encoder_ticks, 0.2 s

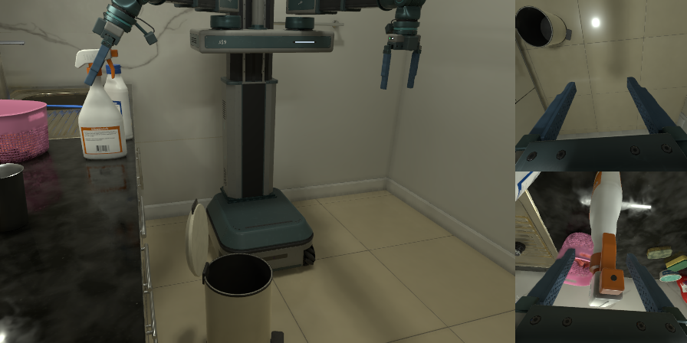R joints 28 188 188 -28 -76 66, 733 -660 1053, -1 -51 -86, 100 -2 0, 80. L joints 0 162 180 0 -90 0, 793 169 1020, 0 0 -100, 0 100 0, 80. Torso joints 770. Camera 1754 -562 1188, -89 28 -37, 30 95 2
2370,188,188,1732,1178,2802,80,2048,162,180,2048,1024,2048,80,770

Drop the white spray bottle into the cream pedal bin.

2370,188,188,1732,1178,2801,40,2048,162,180,2048,1024,2048,80,770
